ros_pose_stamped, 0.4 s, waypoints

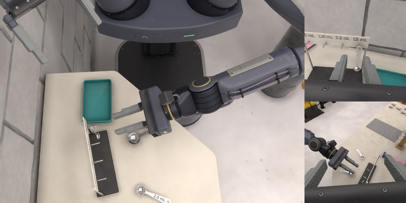R 410 -217 414, 64 51 -58, 67 -73 10, 110. L 490 -155 146, 18 -94 -28, -98 -18 -1, 30. Camera 724 -87 901, -36 2 -93, 5 100 0
right_pose: {position: {x: 0.4101, y: -0.2168, z: 0.4138}, orientation: {x: -0.818, y: -0.343, z: -0.444, w: 0.124}}
right_gripper: {position: 0.1100}
left_pose: {position: {x: 0.4900, y: -0.1554, z: 0.1461}, orientation: {x: 0.614, y: -0.513, z: 0.463, w: 0.382}}
left_gripper: {position: 0.0300}

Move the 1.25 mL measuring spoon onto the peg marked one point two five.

right_pose: {position: {x: 0.4100, y: -0.2167, z: 0.4138}, orientation: {x: -0.818, y: -0.344, z: -0.444, w: 0.124}}
left_pose: {position: {x: 0.4873, y: -0.1861, z: 0.1095}, orientation: {x: 0.627, y: -0.522, z: 0.445, w: 0.370}}
left_gripper: {position: 0.0260}
